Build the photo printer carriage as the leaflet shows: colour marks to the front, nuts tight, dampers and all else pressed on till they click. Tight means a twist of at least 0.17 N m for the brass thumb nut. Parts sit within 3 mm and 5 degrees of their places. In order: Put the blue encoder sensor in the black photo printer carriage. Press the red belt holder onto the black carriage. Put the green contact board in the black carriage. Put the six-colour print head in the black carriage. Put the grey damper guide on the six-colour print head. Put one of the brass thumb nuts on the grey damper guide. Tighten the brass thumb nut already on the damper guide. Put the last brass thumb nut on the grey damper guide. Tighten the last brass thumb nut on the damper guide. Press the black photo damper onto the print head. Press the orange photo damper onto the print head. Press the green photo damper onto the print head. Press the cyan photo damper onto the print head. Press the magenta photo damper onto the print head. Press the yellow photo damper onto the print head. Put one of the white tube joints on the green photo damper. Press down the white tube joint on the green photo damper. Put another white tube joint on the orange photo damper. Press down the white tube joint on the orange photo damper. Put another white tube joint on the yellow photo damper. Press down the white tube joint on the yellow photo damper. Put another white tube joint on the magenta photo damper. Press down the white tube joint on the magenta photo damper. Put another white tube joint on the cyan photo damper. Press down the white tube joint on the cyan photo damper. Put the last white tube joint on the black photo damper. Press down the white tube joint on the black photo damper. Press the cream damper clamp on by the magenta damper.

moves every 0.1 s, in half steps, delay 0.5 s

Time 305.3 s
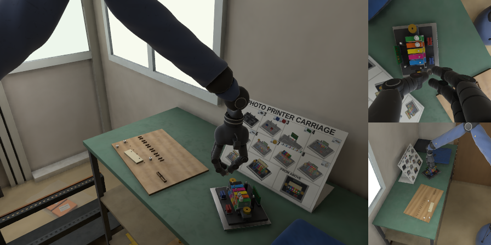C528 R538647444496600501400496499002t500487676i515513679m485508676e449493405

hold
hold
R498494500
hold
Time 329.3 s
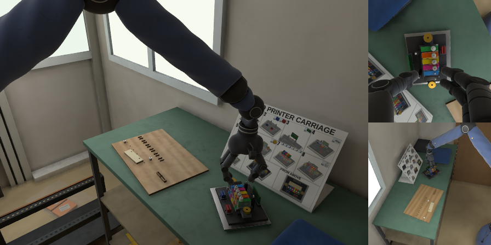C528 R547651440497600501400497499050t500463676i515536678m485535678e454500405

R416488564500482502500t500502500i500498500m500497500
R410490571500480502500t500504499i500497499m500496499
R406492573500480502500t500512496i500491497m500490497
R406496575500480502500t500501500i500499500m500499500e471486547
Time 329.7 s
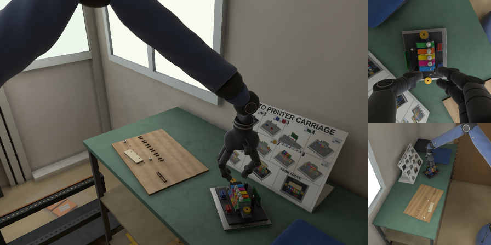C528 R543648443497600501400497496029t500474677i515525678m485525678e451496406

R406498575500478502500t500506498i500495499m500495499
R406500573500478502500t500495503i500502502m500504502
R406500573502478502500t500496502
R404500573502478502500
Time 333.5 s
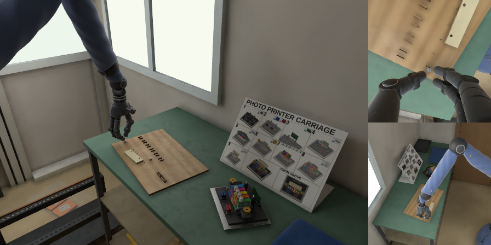C528 R423668541498600496446496416014t500481677i515517678m485518678e413496468

hold
hold
hold
R500502498t500504500i500496500m500496500
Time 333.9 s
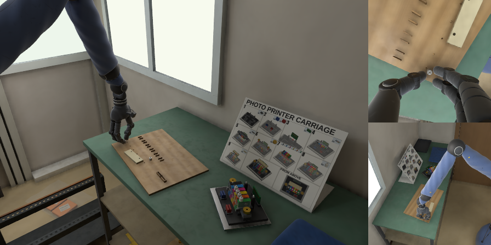C528 R424673541498600496446496416014t500481677i515517678m485518678e414499470

R500504500t500505500i500495500m500495500
R498504498500500500500m500495500
Rt500504500i500495500m500495500
Rt500499500i500499500m500495500
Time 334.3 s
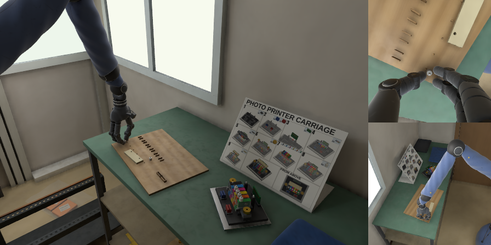C528 R423673541498600497446496416014t500481676i515517678m485518678e415500471

Ri500501500m500494500
Rt500502499i500497499m500499499
Rt500505499i500495498m500499498
R498498496
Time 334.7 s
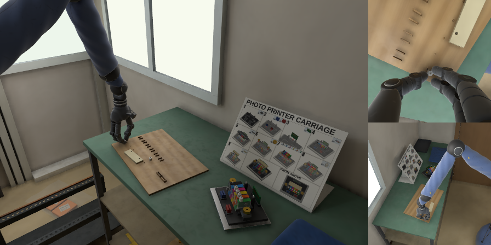C528 R424673541498600497445497416006t500485676i515514678m485513678e415500471

R500480494
R506458490
R521442479500506500500t500503499i500496499e501472472
R539440461500512500500t500501500i500497499m500501501e509470462
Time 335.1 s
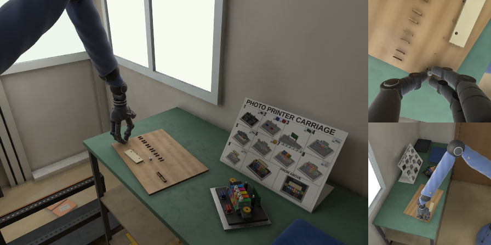C528 R424673541498600497445497416004t500485676i515513678m485508678e415500471

R562444446500518500500e523472451
R578452434498520500500e532478445
R586460428498520500500t500503499e534484445
R588466429498522500500e532488447
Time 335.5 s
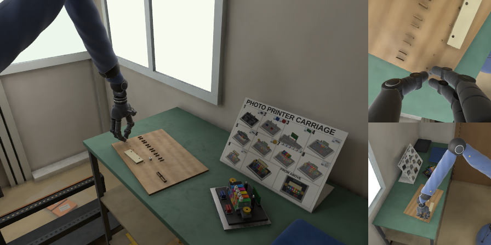C528 R425668540498600497445496417002t500486676i515513678m485508676e415497469

R590470427498522500500t500504499i500496499m500499500e529490451
R590474423498522500500t500503499e529494453
R588476423500522498500e529498455
R590480423500522498500t500502499e529502457
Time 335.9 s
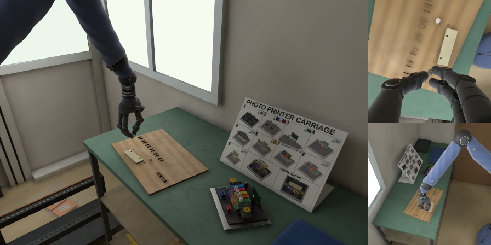C528 R439657528497600497434496425003t500485677i515513678m485509677e418488456

R590482425498520500500
R592482425498520500500
R592484425498522498500
R590486423500522498500
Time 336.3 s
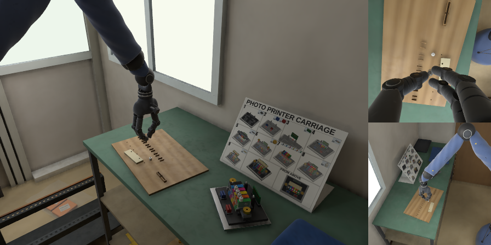C528 R459651512496600498422496437002t500486677i515513679m485508677e424484442

R592488423500522498500
R594490421498522500500
R592492423498522500500e533524479
R590494425500522498500
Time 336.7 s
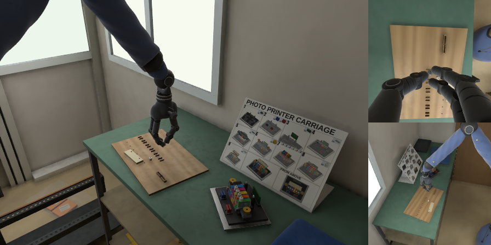C528 R480648495496600498413495451002t500486677i515513679m485508677e430483430

R590494423500520498500
R592496423500520498500
R592498425498522498500
R588502429498522498500
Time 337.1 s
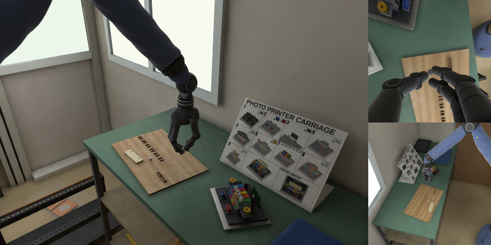C528 R500646478495600499406495466002t500486677i515513679m485508677e436485420

R578506434500518498500
R570508440500516498500
R557510450500514498500
R545518461498510498500
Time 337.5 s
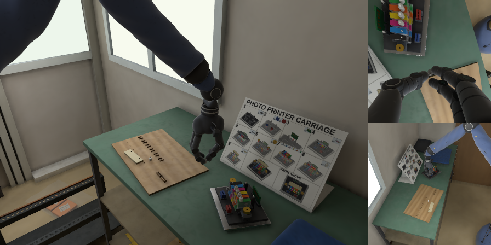C528 R521646461495600500402495482002t500486677i515513679m485508677e443489412

R527526477
R510528490
R500518498
hold
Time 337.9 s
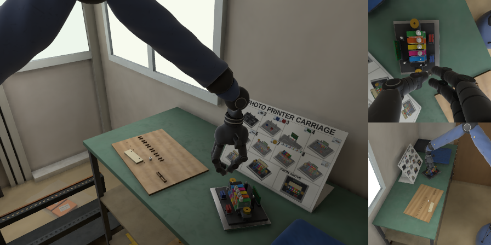C528 R538648447495600500400495496002t500486677i515513679m485508677e450496406

hold
hold
hold
hold
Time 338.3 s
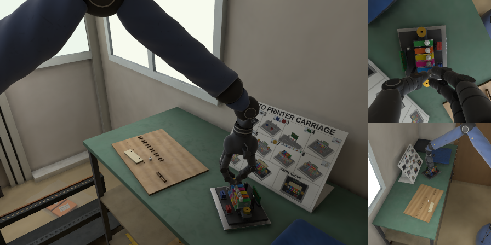C528 R543654443495600500400495499002t500486677i515513679m485508677e455502405

R498498502
R496498504
hold
R498496500
hold
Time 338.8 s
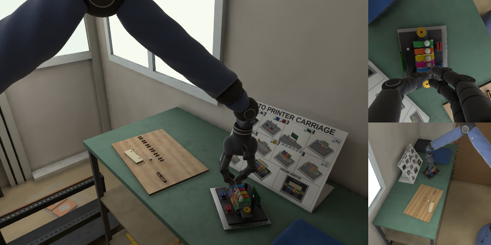C528 R543654443495600500400495499002t500486677i515513679m485508677e455502405

hold
R498500500504500496500
R498502500506500492500
R496504498
